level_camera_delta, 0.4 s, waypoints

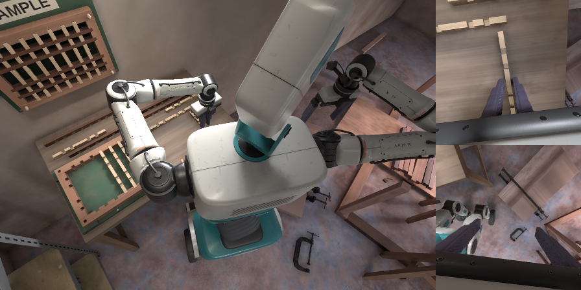R 453 690 512, 0 100 0, 97 0 24, 128. L 18 885 593, 0 100 0, 77 0 64, 21. Base. Camera 1729, 8 87 48, 100 -9 0

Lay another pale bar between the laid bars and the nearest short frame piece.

R500500500 L499528500501500500500 B500500500
